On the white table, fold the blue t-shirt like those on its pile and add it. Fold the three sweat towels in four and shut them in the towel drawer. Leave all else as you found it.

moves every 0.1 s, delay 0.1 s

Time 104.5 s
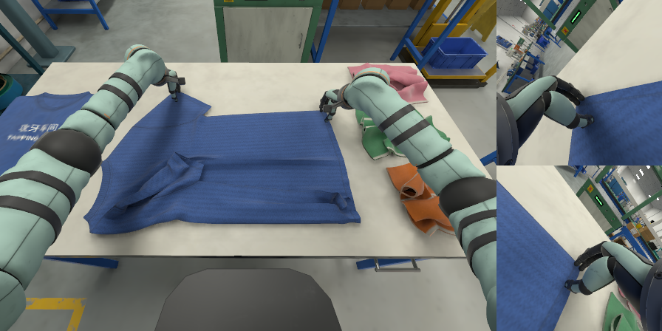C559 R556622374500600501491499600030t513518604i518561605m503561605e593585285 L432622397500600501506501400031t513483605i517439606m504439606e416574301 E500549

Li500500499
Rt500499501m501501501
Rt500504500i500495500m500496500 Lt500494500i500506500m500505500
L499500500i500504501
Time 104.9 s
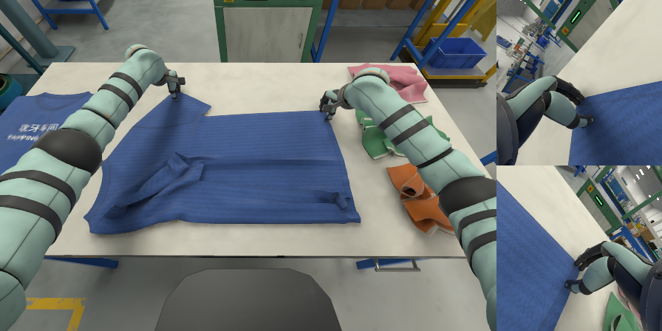C559 R556622374500600501491499600030t513518604i518561605m504561605e593585285 L432622397500600501506501400031t513483605i517439605m504439605e417574301 E500549

Rt500505500m500495500 Li500504500m500505500
Rt500504500i500495500m500495500 L500500500t500494500i500506500m500506500
Rt500504500i500495500m500495500 L499500500t500495500i500506500m500505500
Rt500504500i500495500m500495500 L499500500t500495500m500505500
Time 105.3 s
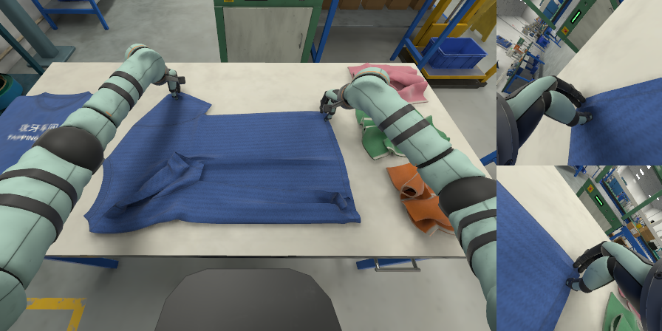C559 R556622374500600501491499600020t513522604i518555605m503555605e593585285 L432622398500600501506501400019t513477605i517445606m504446606e418573302 E500549

Rt500504500i500495500m500495500 L500500500t500494500i500506500m500506500
Rt500504500i500495500m500495500 L500500500t500494500i500506500m500506500
Rt500505500i500495500m500495500 L500500500t500494500i500507500m500506500
Rt500505500i500495500m500495500 L500500500t500493499i500507499m500506499
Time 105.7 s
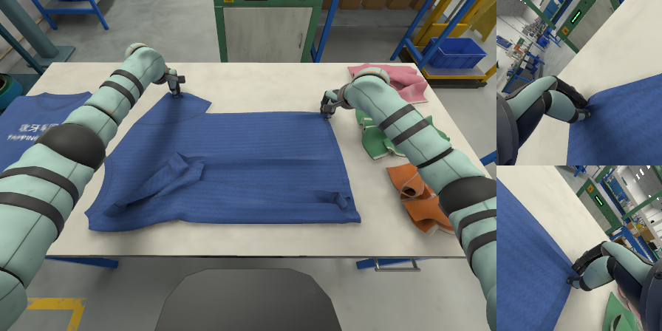C559 R556622374500600501491499600011t513526605i518549605m503549605e593585285 L431622399500600501506501400007t513471605i517452606m504453606e419572303 E500549

Rt500505500i500494500m500495500 L500500500t500493500i500507499m500506500
Rt500506500i500494500m500495500 L499500500t500493500i500506499m500505500
Rt500506500i500494499m500495500 L499500500t500493499i500506498m500505500
Rt500507499i500494498m500495500 Lt501489497m500503499
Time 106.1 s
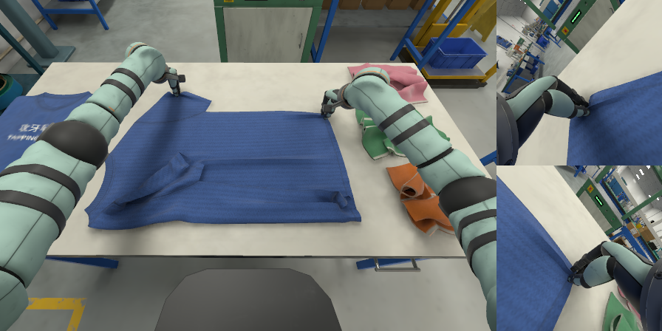C559 R556622374500600501491499600002t513529605i518544606m503544606e593585285 L431622400500600501506501400000t512468606i518457606m504458606e420571303 E500549

Rt500505499i500496499m500498500 Lt502477491i498513494m500507496
Rt501516495i498489496m501495497 Lt504467484i497519491m501510494
R500501499t503527489i497483492m501492495 Lt504466482i496520489m501511493
Rt504534483i497478488m501489493 Lt504466483i494517491m502511494
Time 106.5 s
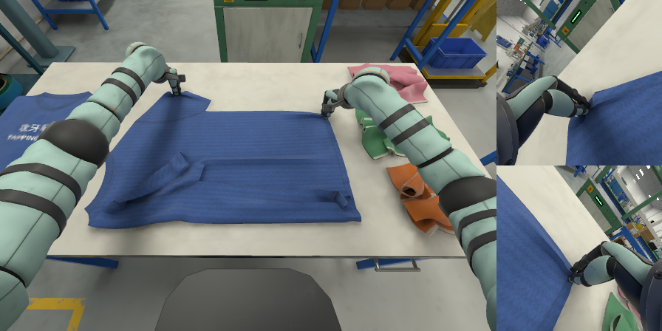C559 R556622374500600501491499600000t512530606i517542606m504542606e593585285 L431622400500600501506501400000t511456602i518463604m503462604e421571304 E500549

Lt505477487i497515491
hold
Li497516491
Lt505479488m500503498
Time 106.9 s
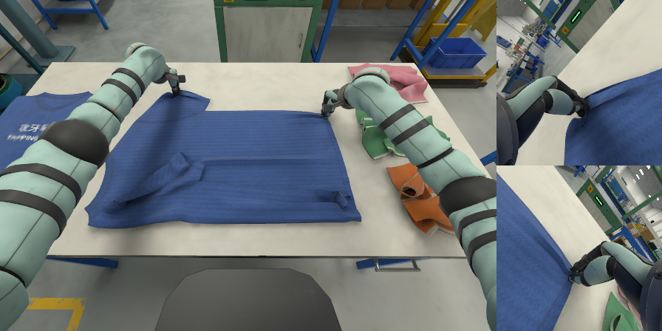C559 R556622374500600501491499600000t512531605i518542606m503542605e593585285 L431622400500600501506501400000t511454602i517464603m504467601e421571303 E500549

R500500499502500500500 L499497499502500500500
R502497499504500501500 L498495502505500500500
R503495499505500501500 L498493504506500500500
R503494499505500500500 L498492504507500500500
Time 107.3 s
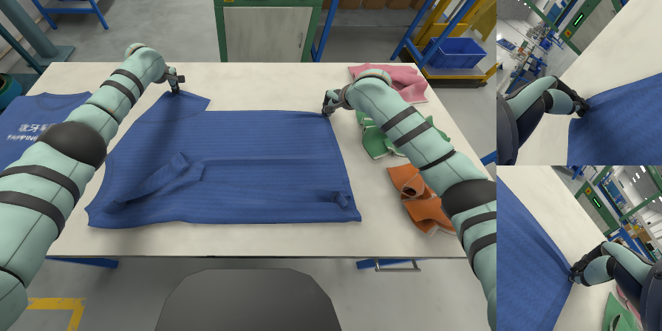C559 R557621374499600505491495599000t512531605i518542606m503542605e594586283 L431621401500600506506506400000t511454602i518464603m504467601e420572303 E500549

R503493499505501500500 L497491504507500500500
R502492498506500501500 L497492504507500500500
R502494498504500501500 L498493502506500500500
R500497499502500500500
